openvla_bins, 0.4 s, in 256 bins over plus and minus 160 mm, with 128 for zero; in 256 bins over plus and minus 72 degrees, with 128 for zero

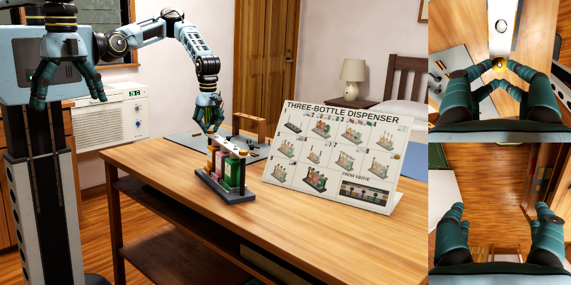R -301 -91 816, -1 95 31, 74 -20 64, 112, tips 19 -66 131, 19 66 131, -19 66 131, -19 -66 131. L -22 -52 1399, -1 95 30, -89 13 -43, 19, tips 18 17 131, 19 -18 131, -19 -6 127, -19 6 127. Base. Camera 548, 1 -95 -31

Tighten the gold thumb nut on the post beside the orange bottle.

128 128 128 128 128 128 255 128 128 128 128 128 128 128 128 128 128 128 128 139 129 126 128 210 154 10 128 128 128 128 128 128 128 128 128 128 128 128 128 128 128
